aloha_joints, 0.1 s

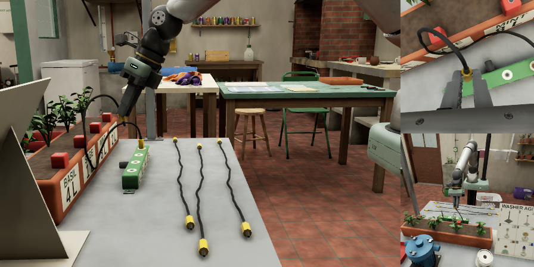R joints -1 42 -11 83 25 31 -7, 735 -48 162, 45 5 -89, -25 -95 -19, 13. Torso joints 495. Base. Camera 579 821 316, -2 -97 -24, -100 3 -1
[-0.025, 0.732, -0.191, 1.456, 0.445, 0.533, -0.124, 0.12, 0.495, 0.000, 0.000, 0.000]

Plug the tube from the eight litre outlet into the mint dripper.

[0.139, 0.747, -0.049, 1.468, 0.462, 0.337, -0.383, 0.00, 0.495, 0.000, 0.000, 0.000]
